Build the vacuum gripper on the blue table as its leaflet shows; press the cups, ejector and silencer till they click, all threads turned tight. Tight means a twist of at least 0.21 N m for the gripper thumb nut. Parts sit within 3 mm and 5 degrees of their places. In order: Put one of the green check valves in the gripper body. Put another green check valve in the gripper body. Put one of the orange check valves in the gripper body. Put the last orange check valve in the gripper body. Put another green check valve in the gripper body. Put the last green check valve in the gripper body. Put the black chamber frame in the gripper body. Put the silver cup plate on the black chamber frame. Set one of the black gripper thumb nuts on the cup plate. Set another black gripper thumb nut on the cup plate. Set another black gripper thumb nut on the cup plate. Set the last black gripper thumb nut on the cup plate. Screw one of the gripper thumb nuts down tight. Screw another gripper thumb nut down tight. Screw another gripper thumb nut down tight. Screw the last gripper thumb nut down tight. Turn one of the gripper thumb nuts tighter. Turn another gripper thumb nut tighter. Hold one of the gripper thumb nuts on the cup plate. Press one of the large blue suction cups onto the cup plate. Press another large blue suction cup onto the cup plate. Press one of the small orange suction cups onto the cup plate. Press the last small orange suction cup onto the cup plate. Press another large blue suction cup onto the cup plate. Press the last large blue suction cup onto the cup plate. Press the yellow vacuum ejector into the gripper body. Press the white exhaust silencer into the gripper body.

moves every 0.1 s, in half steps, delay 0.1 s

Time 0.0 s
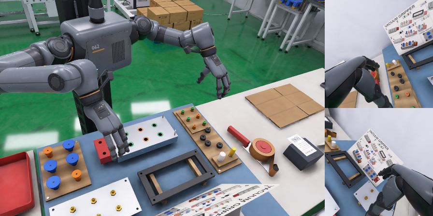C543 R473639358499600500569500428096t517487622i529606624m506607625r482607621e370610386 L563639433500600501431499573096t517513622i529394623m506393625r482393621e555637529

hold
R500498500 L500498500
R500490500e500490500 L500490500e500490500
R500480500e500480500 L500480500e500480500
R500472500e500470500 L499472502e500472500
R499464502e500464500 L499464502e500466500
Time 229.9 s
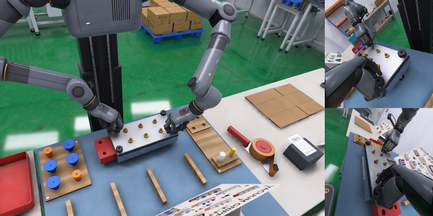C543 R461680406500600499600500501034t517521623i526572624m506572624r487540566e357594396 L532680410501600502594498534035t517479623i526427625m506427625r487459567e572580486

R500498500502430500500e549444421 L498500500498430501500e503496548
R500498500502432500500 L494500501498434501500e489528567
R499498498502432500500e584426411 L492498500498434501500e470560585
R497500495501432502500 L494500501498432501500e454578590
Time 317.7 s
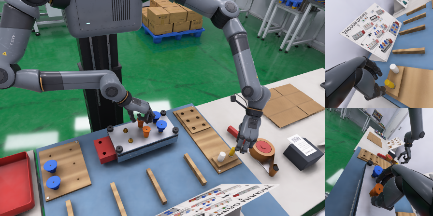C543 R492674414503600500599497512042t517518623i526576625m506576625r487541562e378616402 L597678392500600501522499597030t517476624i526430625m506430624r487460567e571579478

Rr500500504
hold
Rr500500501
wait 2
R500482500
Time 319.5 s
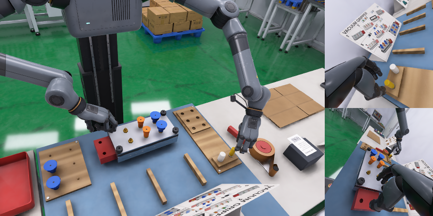C543 R450666387503600500599497512058t516509624i527584625m506584625r487540567e347573395 L597678392500600501522499597030t517476624i526430625m506430624r487460567e571579478

R400504436499500504500
R400508436
R401514438e491462510
R407530441501498502500
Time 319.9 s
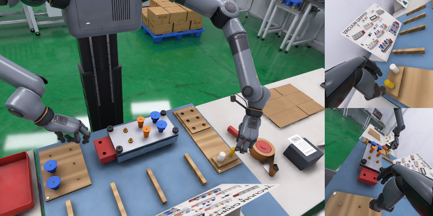C543 R428667373501600499599499512058t516509624i527584625m506584625r487540567e345557396 L597678392500600501522499598030t517476624i526430625m506430624r487460567e571579478

R412550447
R432562456
R460566476
R484554490
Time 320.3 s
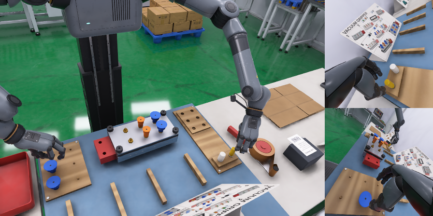C543 R411678363501600500599499513058t516509624i527584625m506584625r487540567e345565397 L597678392500600501522499597030t517476624i526430625m506430624r487460567e571579478

R496532499
R500514500
R501506502
hold
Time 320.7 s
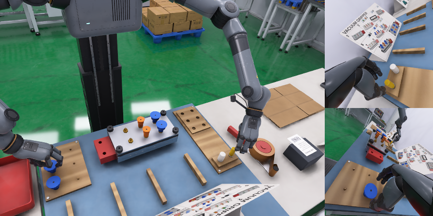C543 R410684362501600500599499513058t516509624i527584625m506584625r487540567e346569396 L597678392500600501522499598030t517476624i526430625m506430624r487460567e571579478

hold
hold
R500500500
hold
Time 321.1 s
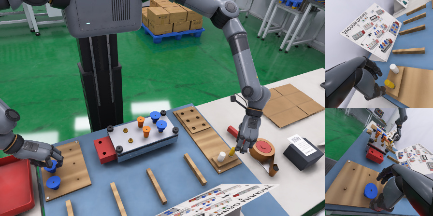C543 R410685362500600500599500513058t516509624i527584625m506584625r487540567e346569396 L597678392500600501522499598030t517476624i526430625m506430624r487460567e571579478

hold
R501518506502502500500
R502534511
R501540513
R500538510t500504500i500497500m500497500
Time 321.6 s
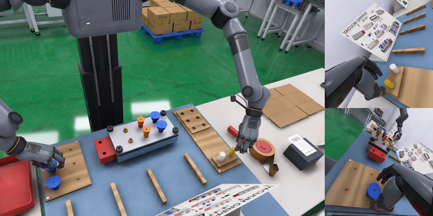C543 R410690364500600501599500512058t516509624i527584625m506584625r487540567e347574396 L597678392500600501522499598030t517476624i526430625m506430624r487460567e571579478

R500526508t500507500i499495500m500495500
Rm500495500
Rt500505500i500495500m500495500
R500500500t500504500i500495500m500494500
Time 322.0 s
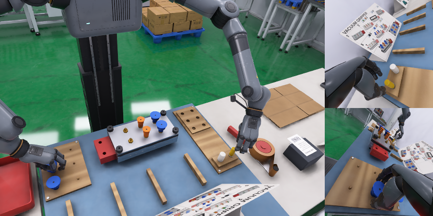C543 R410694365500600500599500512046t516516624i527579625m506579625r487540567e347576396 L597678392500600501522499597030t517476624i526430625m506430624r487460567e571579478

Ri500495500m500494500
Rt500503500i500495500m500494500
Rt500504500i500495500m500494500
Ri500495500m500494500
